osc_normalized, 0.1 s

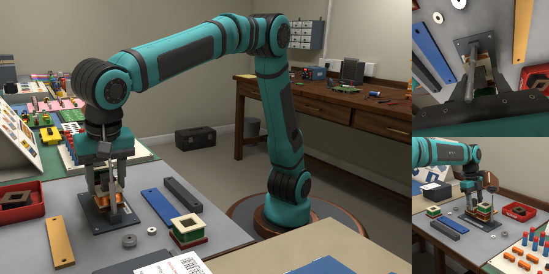R 821 -3 70, -5 -17 -98, 96 -27 0, 51. Base. Camera 1139 605 390, -68 -67 -31, -70 71 1

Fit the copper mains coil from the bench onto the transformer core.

[0.000, 0.000, -0.003, 0.000, 0.000, 0.000, 0.16, 0.000, 0.000, 0.000]
